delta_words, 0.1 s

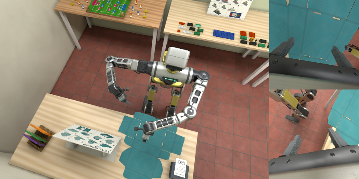R -92 1298 528, 46 88 -8, 31 -25 -92, 81. L 63 1286 240, 0 100 0, 36 0 93, 110. Base. Camera 2188, -2 90 43, 100 2 0

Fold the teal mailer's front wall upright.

R right 5 down 24 away 8 tipaway 1 cw 8 tipright 4 L up 1 B500500500
